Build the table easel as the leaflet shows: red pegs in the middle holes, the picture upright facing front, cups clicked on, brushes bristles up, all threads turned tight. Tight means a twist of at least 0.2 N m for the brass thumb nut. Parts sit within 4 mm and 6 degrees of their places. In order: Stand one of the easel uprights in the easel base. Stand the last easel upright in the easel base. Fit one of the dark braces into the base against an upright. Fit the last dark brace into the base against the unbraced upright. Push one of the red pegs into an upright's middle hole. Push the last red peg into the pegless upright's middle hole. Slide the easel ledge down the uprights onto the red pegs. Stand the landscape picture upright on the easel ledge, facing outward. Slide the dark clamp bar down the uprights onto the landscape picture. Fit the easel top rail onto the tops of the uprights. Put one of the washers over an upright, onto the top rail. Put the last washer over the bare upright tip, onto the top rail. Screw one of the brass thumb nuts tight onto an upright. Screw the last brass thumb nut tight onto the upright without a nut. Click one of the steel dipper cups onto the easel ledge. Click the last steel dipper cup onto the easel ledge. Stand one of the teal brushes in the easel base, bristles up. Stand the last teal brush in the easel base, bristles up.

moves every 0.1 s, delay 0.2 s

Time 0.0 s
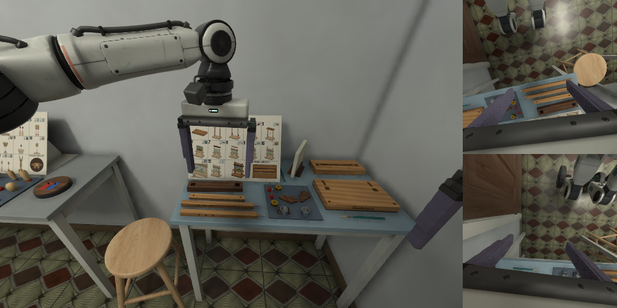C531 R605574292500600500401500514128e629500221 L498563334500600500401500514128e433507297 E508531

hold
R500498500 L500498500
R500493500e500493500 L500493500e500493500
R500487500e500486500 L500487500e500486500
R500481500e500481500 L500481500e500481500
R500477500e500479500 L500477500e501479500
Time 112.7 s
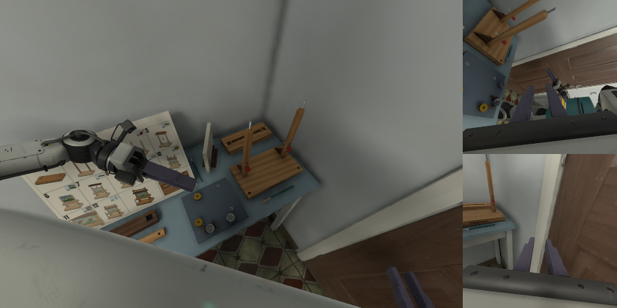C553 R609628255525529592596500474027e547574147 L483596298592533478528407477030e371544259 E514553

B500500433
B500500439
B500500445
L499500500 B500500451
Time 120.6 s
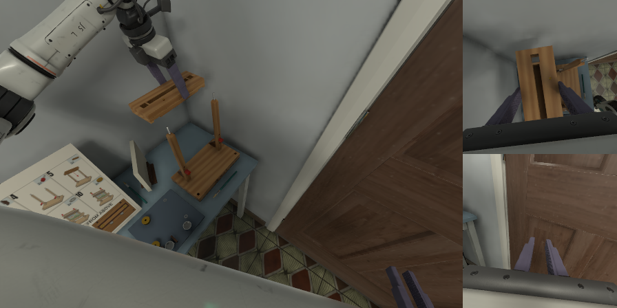C553 R609628255526529592596500473027e545574146 L462578375515597521581500441086e407542306 E514553

L535483466e503482503
L529502471e501491501
L521516480
L511514490
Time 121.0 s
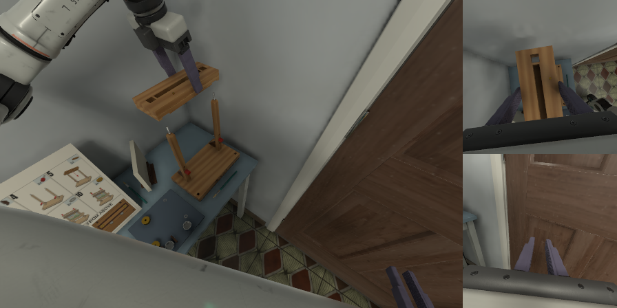C553 R609628255526529592596500473027e545574146 L476566361515597522580501440086e410535308 E514553

L504504497499501500500
hold
hold
L499502499
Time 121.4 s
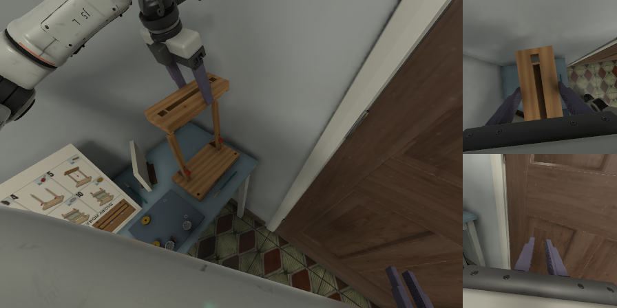C553 R609628255526529592596500473027e545574146 L482571356515597521580500440086e411536309 E514553

L498505498
L498510498
L500514499499500500500
L501517500
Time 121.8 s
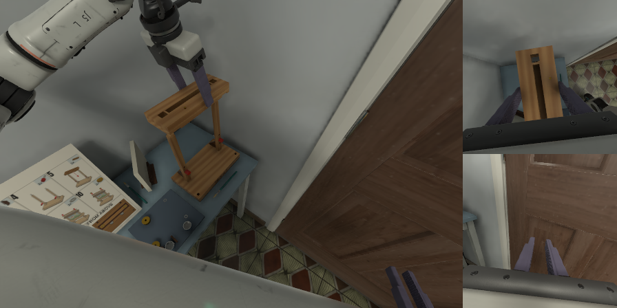C553 R609628255526529592596500473027e545574146 L481573355515597521580500440086e410537308 E514553

L500517500
L499516499
L499515499
L500509500
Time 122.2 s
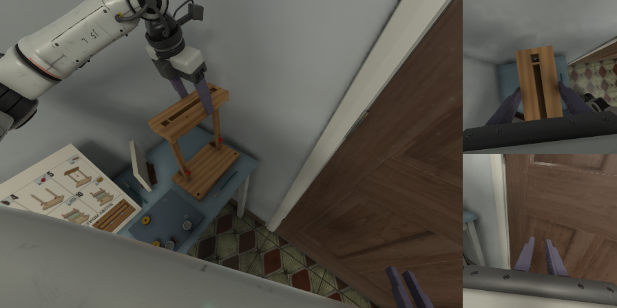C553 R609628255526529592596500473027e544574146 L481580355515597520580500440086e409540307 E514553

L500503500
hold
hold
L500511500
